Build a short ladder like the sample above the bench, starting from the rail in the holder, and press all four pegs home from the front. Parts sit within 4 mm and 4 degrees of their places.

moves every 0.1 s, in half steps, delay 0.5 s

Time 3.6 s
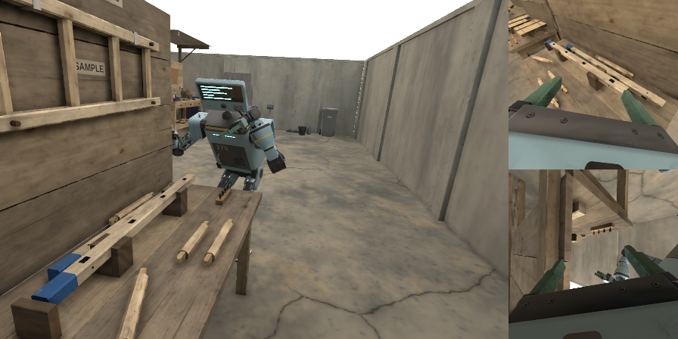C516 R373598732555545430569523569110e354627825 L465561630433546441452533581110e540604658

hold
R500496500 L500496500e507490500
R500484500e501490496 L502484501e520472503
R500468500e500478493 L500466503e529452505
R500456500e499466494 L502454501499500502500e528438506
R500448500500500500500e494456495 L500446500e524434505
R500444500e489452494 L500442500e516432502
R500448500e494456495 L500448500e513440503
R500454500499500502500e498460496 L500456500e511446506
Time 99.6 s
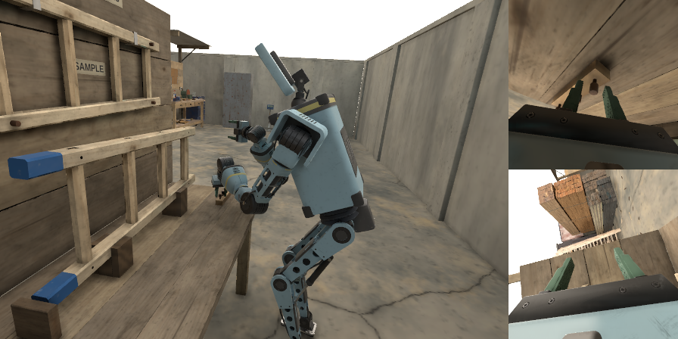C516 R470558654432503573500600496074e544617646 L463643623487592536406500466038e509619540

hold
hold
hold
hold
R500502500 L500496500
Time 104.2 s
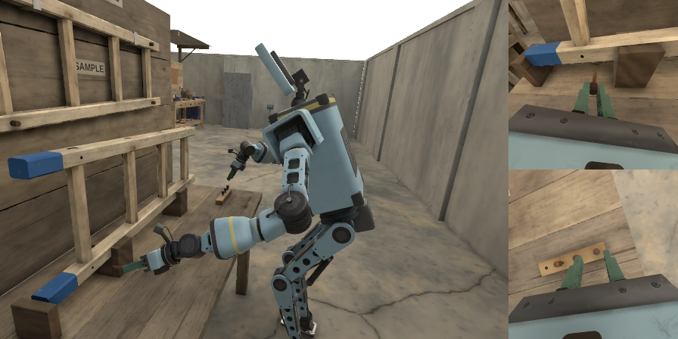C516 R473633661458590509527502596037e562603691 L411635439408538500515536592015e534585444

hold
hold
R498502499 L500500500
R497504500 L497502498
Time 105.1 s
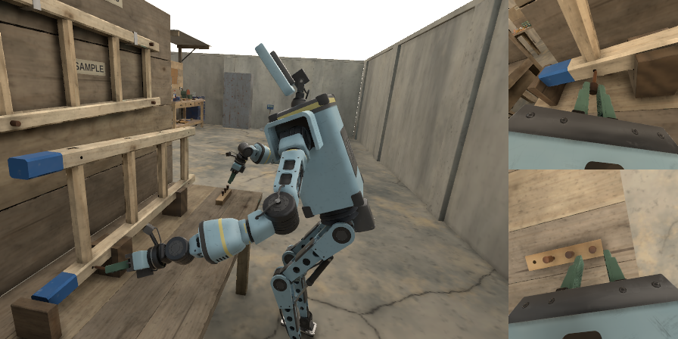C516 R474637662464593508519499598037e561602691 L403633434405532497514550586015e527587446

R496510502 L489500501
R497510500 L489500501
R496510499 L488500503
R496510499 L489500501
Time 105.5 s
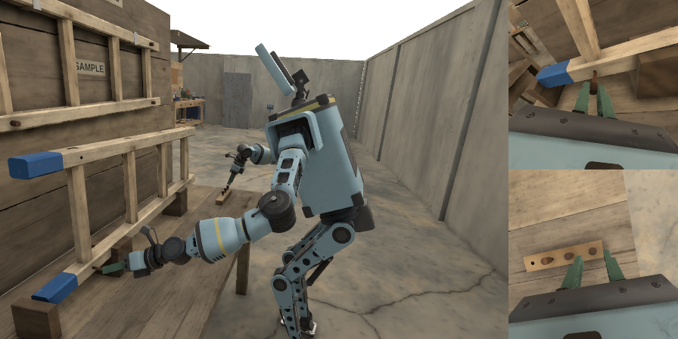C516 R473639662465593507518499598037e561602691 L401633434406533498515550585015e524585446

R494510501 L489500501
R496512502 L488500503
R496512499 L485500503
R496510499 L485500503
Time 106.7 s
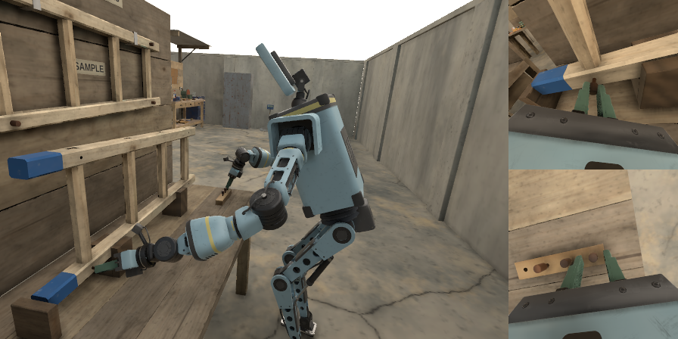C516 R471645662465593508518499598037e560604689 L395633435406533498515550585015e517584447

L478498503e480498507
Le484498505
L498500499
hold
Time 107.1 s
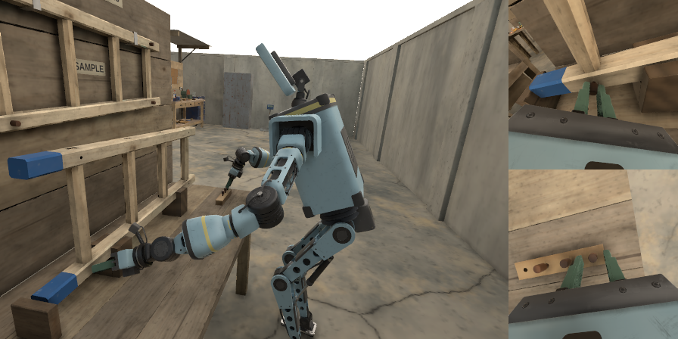C516 R471645662465593508518499598037e560604689 L393633436406533498515550585015e514584448

hold
L496500502500500500500
hold
hold
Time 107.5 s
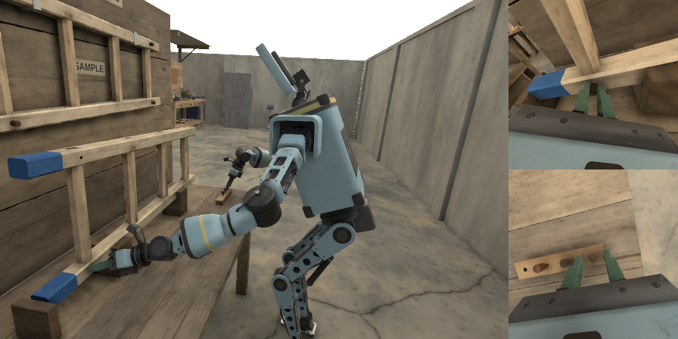C516 R471645662465593508518499598037e560604689 L392633436406534498516550585015e513583448

L500502500
hold
hold
hold
R500500500500500500462 L500502500500500500524
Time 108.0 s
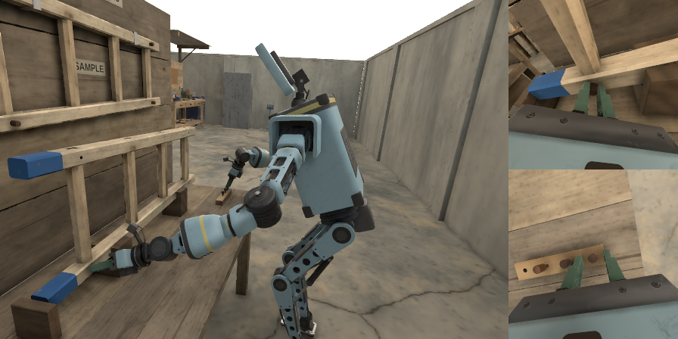C516 R471646662465593508518499598037e560604689 L392633436406533498516550585015e513583448

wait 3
L500498500
hold
R500498500
R500492500
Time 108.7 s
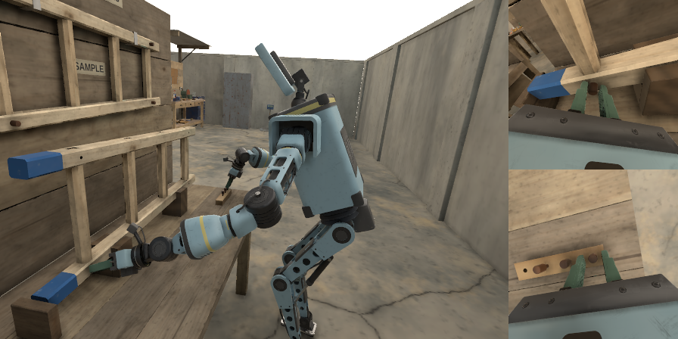C516 R471646662465593508518499598023e560604689 L392634436406533498515550585029e513584448

R500482500 L500498500
R500468500 L503498500
R500456500 L506498499
R498446499502498501500 L508500499
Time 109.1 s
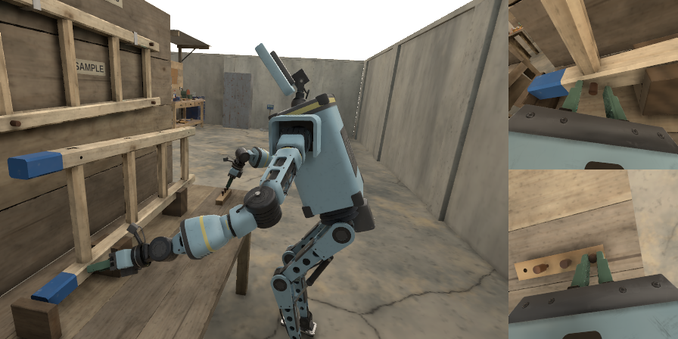C516 R471646662465593508518499598014e560604689 L392634436406533498515550585039e513584448

R495446496505492504500 L508500499
R490454490510484507500 L510500500
R485468481516474512500 L511500499500500503500
R478484473525462517500 L515502497
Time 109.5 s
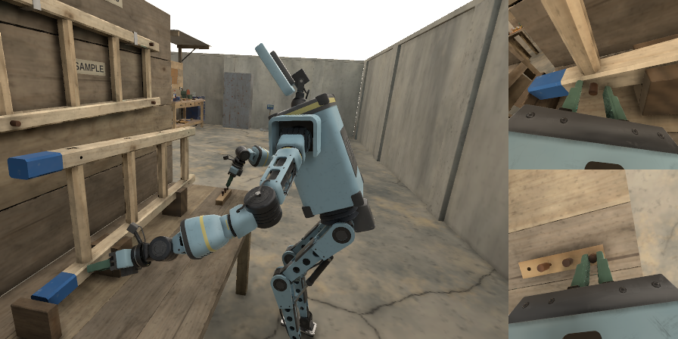C516 R471643662465593508518499598014e559603689 L392633436406533498515550585039e514584448

R471494465531452522500 L517500498503500502500
R469500461533448526500 L518498499505500504500
R469500458535448527500 L518498496504500505500
R471500455538448526500 L518498496504498508500
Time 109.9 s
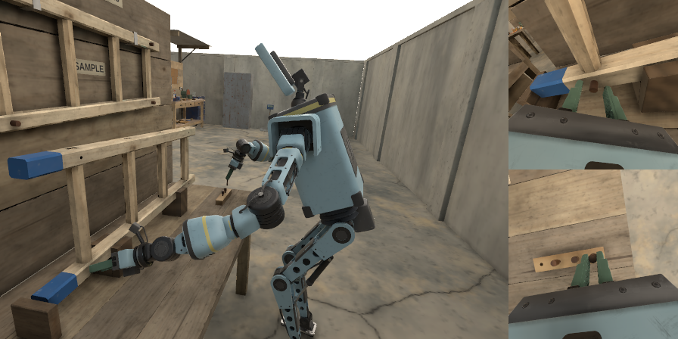C516 R470631661462592509512496599014e557600691 L394633436406533498515550585039e516584448

R470500454541450526500 L518498496506498509500
R471500453543450526500e488494499 L518498496507496510500e523514503
R472500451543452526500e484492498 L518496496506496512500e522514504
R472498451545454527500 L518496496507496513500e521520509
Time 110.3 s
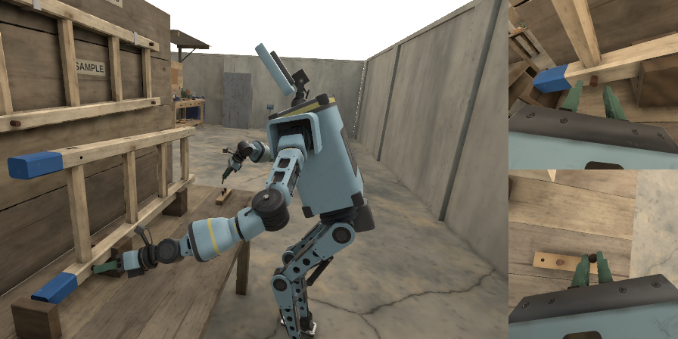C516 R464629654445583512482474595014e555599691 L397633435405531498514548586039e520585447

R472498448546456525500 L515496497509496514500
R473498447548458526500 L512496497509496514500
R476500446551460526500 L511498496509494514500
R478498443552462527500 L511496496508494516500
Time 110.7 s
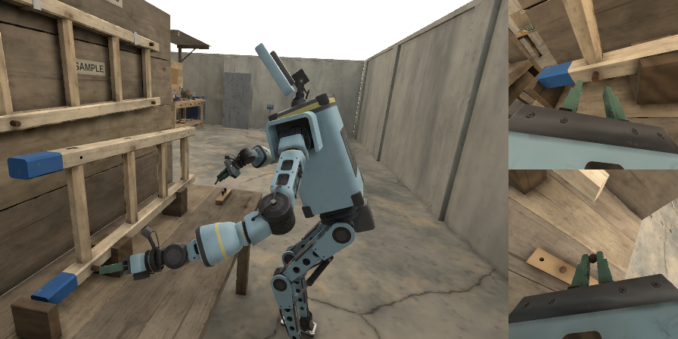C516 R457629645427568511457443570014e554599691 L401633434403525498510546588039e525588447

R477496442552464527500 L508494496508494516500
R475498441552466527500 L507496498507494513500
R473498444551468526500e464494478 L504498498507496510500
R469498451546472525500e461490478 L504498498506496509500
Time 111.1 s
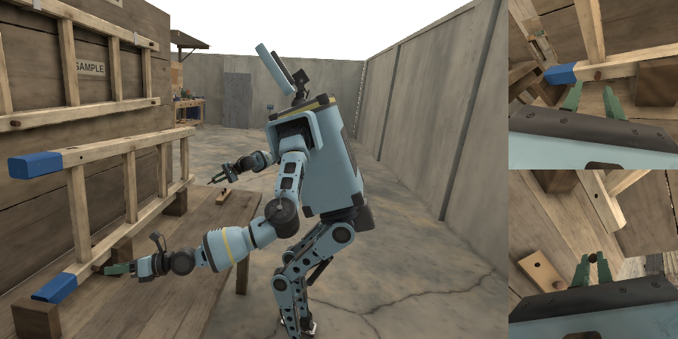C516 R451629634413550504453417530014e550598689 L404632433401516496503541591039e529592449

R468498463537478521500 L504498498504496508500
R469498474527486513500 L503498500504496508500
R472500484517492508500 L503498500502498507500
R479500494
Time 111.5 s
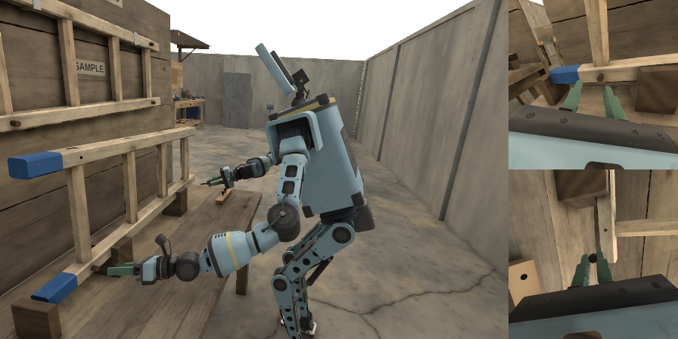C516 R446628621405532495469406483014e544598684 L406631433400505492494535593039e531597453

R487500500502500501500 L500500500502500501500
R493500502
hold
hold
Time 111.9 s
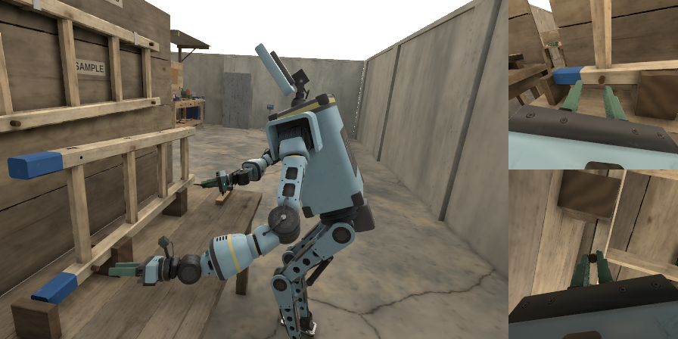C516 R440628613403521487487412454014e537597679 L407631432401500490490532594039e531600455

hold
hold
hold
L498500499
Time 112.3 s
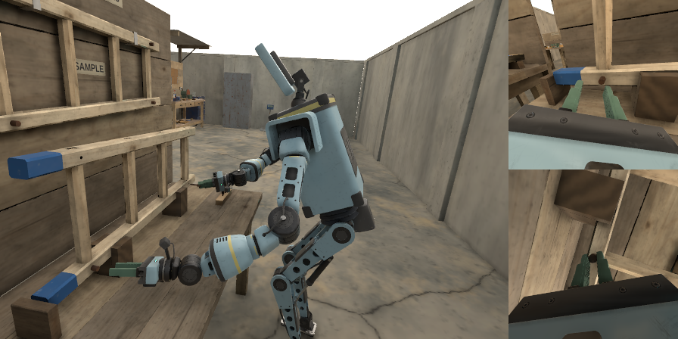C516 R436628612403519486490414449014e535596678 L407631432401498489489530595039e531601455

hold
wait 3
R498498503499498502500
R495496506
R491498506
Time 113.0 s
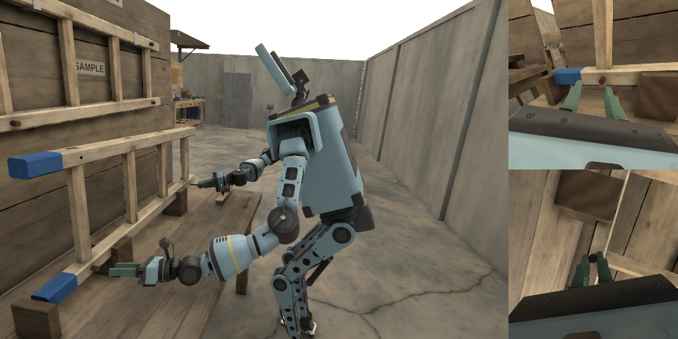C516 R436628612403519486490414450014e535596678 L407631432401498489489530595039e531601455

R488498503502500501500
R489500501
R489500501
R489500501
R489500501
R489500501
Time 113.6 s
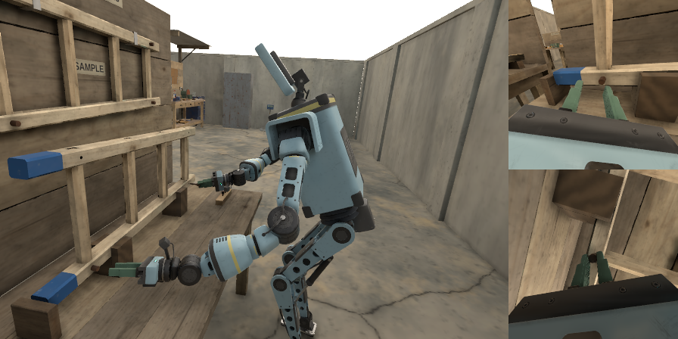C516 R435627613403519485491414450014e535596678 L407631432401498489489530595039e531601455

R489500501
R489500501
R489500501
R486500502
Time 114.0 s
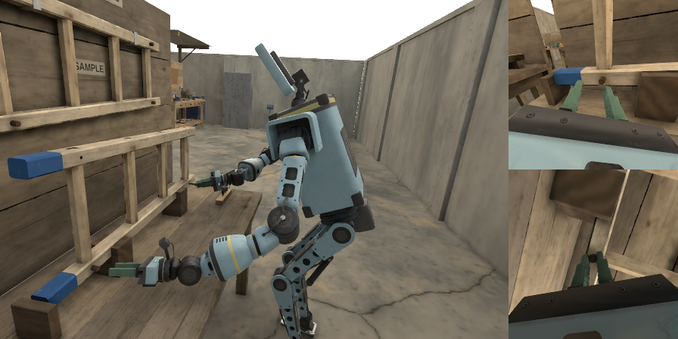C516 R432627614403518486491414449014e534596677 L407631432401498489489530595039e531601455

R483500502
R485500503
R486500502
R483500502
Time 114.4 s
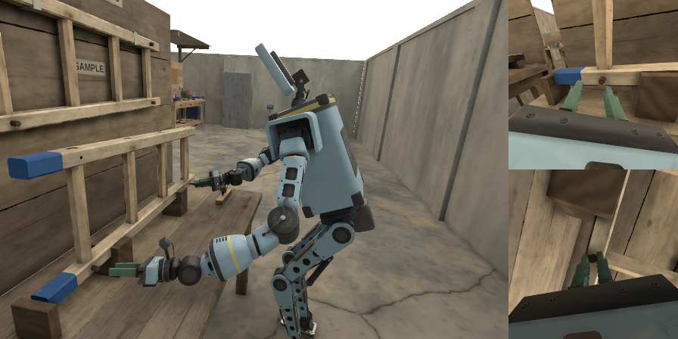C516 R430627614403518486491414449014e533595676 L407631432401498489489530595039e531601455

R479500504
R476498505
R478498506
R479498504
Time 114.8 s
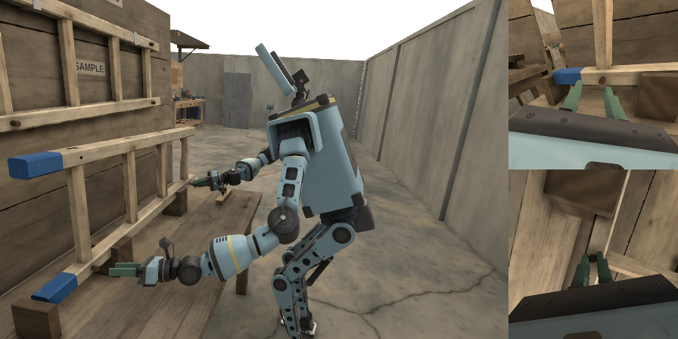C516 R428627614403518486491414449014e532595675 L407631432401498489489530595039e531601455

R479500504
R482500504
R485500503
R484500505
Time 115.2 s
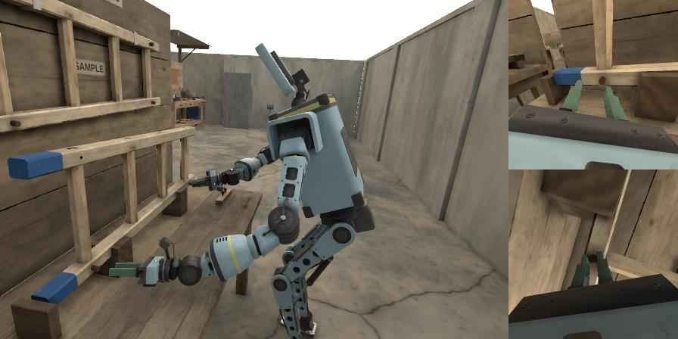C516 R426627615403518485491414449014e531595675 L407631432401498489489530595039e531601455

hold
hold
R485500503500502500524e491492496 L498502503
R488500503 L498504506504500498500
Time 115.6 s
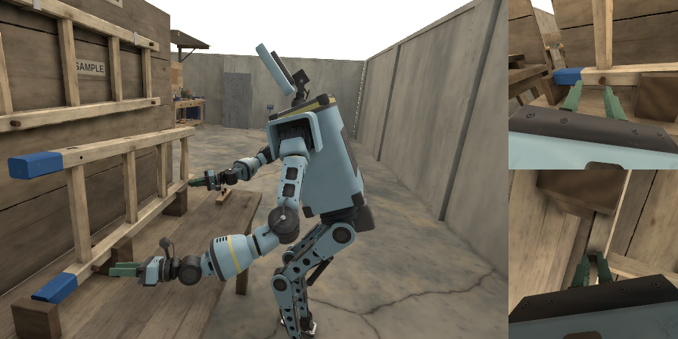C516 R424627615403519485491414449014e530594674 L407631432401498489489530595039e531601455

R496500499
R498506503500500500500 L499506504505500496500
R499504502 L500506510508502496500
R502502501 L501508518513502493500
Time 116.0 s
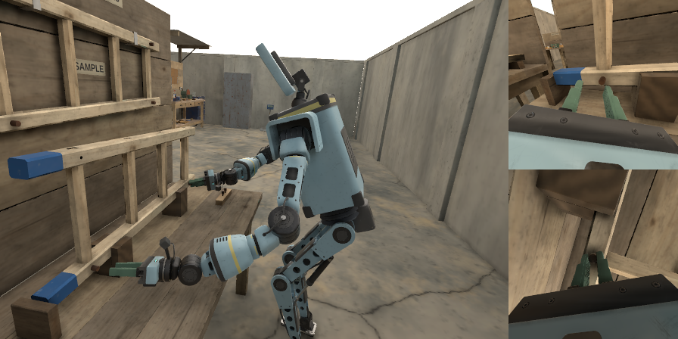C516 R424627615403519485491414449015e530594674 L407631432401498489489530595039e531601455

R504502501 L502512534523504487500
R513500500 L505516552536506482500
R522500501496502499500 L511518574550510478500
R529498505490506497500 L515520595559512475500
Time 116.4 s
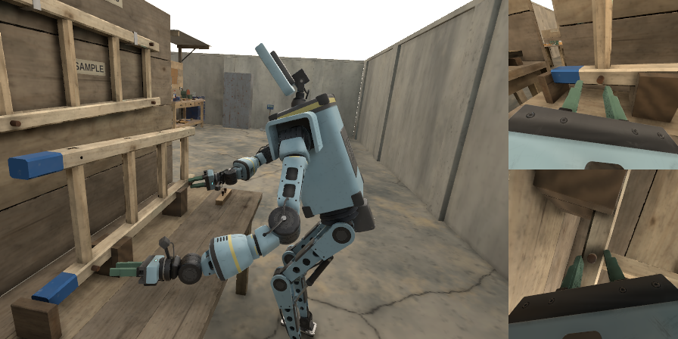C516 R423627615403518486491414449038e529594674 L407631433401499489489527596039e531601455

R533496510485510493500 L519514610565512474500
R535496517480514493500 L520508619567512478500
R536498525474518491500 L518498625569512482500e512502501
R533498533470520487500 L518494627570510488500
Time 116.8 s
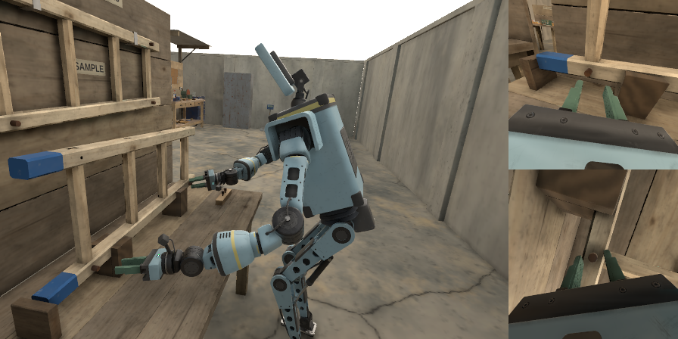C516 R425627615403518486491414450038e530594674 L408634442401512494495507600039e534601455

R526498538465524486500 L516488623570508494500
R523502543464526485500e521506516 L516486623572506495500
R520506543465526483500 L516486618571502496500e495514516
R518506546463528482500 L516490621571498496500e498528529
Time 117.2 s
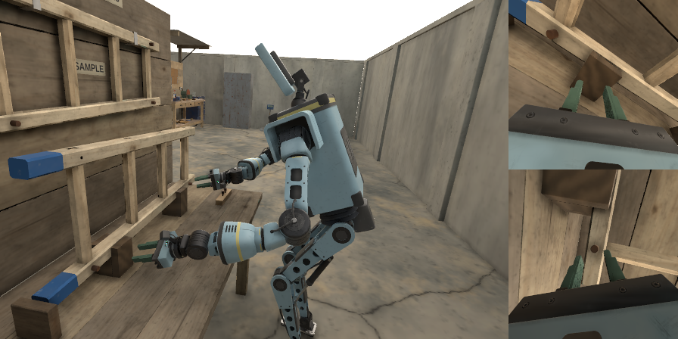C516 R432627618403521491484409462038e535596678 L412637466405527513502460592039e540602455

R516508545463528482500 L519496620568496494500e511550559
R516510542466528482500 L520500616563496493500e520562579
R512508534474522485500 L518500595548498494500e497526533
R507506523482514491500 L514504564530498493500e482496494
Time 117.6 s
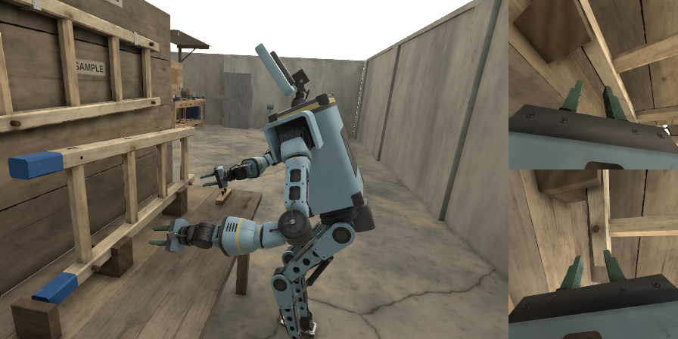C516 R438627625404529501471405487038e540598681 L416635489407522530502423564039e540603457

R507504518485512493500 L512506547522496491500e484496495
R508504516485512493500 L512506547522496491500
R510506523482516491500 L514504561526498489500
R513506533474522488500 L519502587531498483500
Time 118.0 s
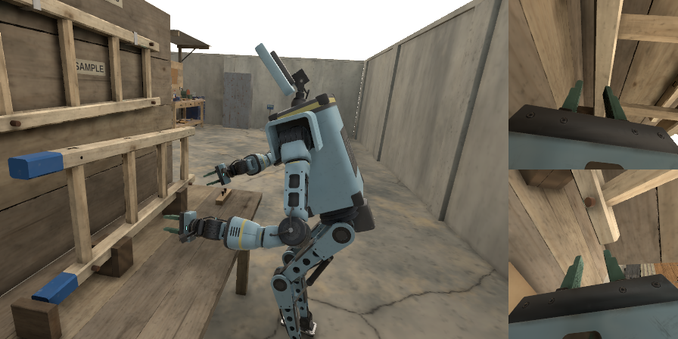C516 R441628635410543511460410519038e544599684 L420633515407509536498402518039e543614469

R518508539469526484500 L525500609537496475500
R521508541465528483500 L528500622538494466500
R522508540465530483500 L528498625535496461500e442512536
R524506541465530483500 L528496627530500455500
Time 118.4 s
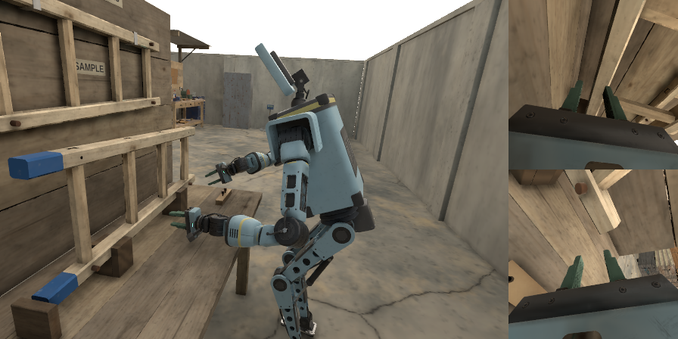C516 R443630639415550514457417537038e546599685 L423634529407507535491401495039e540614470

R522506540465530483500 L531496627527502448500
R522508540465530483500 L538500628522504441500
R522506540466530482500 L546504628516508439500
R522506540466530482500 L552506626509512439500
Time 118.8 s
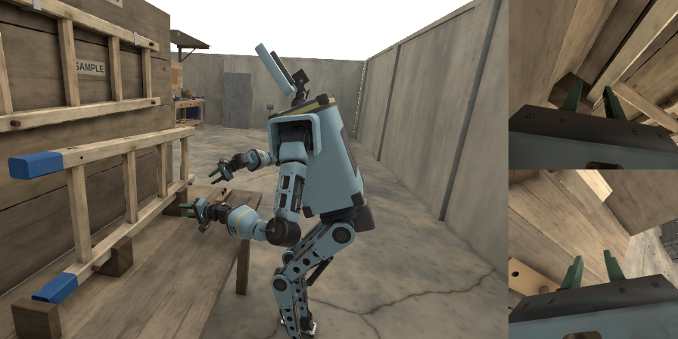C516 R448631648424563517459434563038e549600686 L428634552408516535472409469039e534617475

R522508537465530483500 L561508625503514440500
R522508537467530484500 L564508620498512440500
R522506537468530483500 L567508619492510441500
R522504534469526484500 L568506615490508444500e462482629
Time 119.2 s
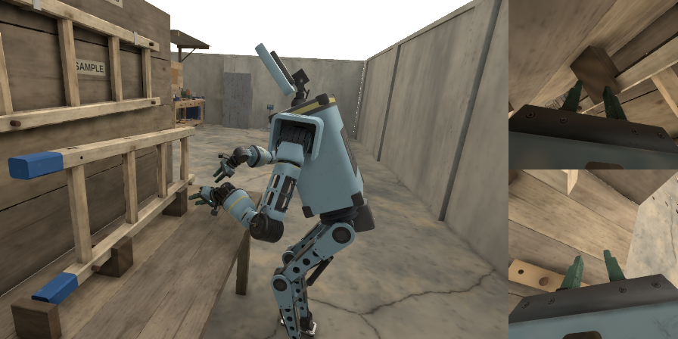C516 R453633656436575514470458586038e552600689 L436633580420543542441433455039e520620488

R519504527474524488500 L567502607486506449500
R516502522480520490500 L561500592484504458500
R512500517485514493500 L548496572484502468500
R507500513489510494500 L532498547489500479500
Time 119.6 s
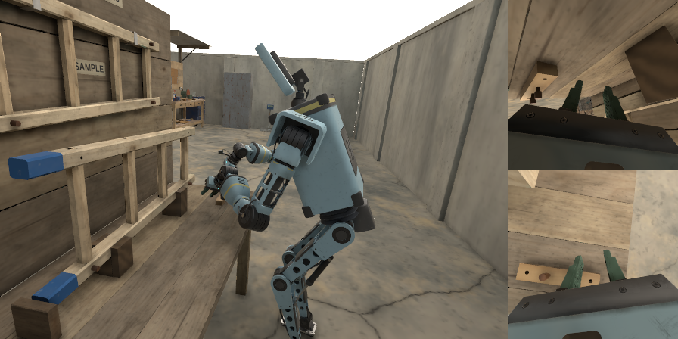C516 R457634663447584508485481597038e555600691 L447635603446568549417462460039e509622509

R505500506492506497500 L519498527493500490500
L507500510496498495500
R501500498500500500500
R500500500
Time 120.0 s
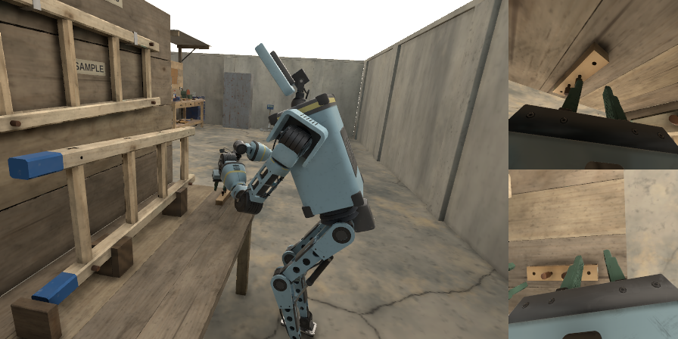C516 R462635670456590499503503600038e558599692 L462636628480589541406494467039e503617536

hold
hold
L499508502
L499516504
